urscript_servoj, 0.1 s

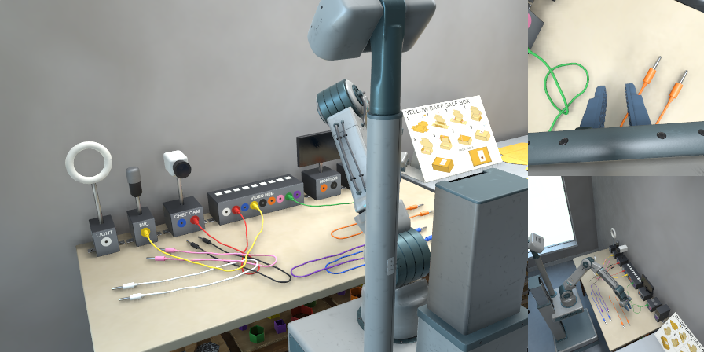R joints -1 37 -51 99 36 30 -4, 540 -384 113, 26 -42 -87, -86 -52 -1, 23. Torso joints 421. Base. Camera -633 593 703, 86 -37 -35, -41 -91 -6
servoj([-0.0222, 0.6506, -0.8817, 1.7359, 0.6273, 0.5234, -0.0751])
rq_move(203)
set_torso([0.421])
set_base([0.000, 0.000, 0.0000])

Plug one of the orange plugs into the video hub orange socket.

servoj([-0.1492, 0.7050, -1.0634, 1.7919, 0.5957, 0.5739, 0.1866])
set_base([0.000, 0.000, 0.0003])
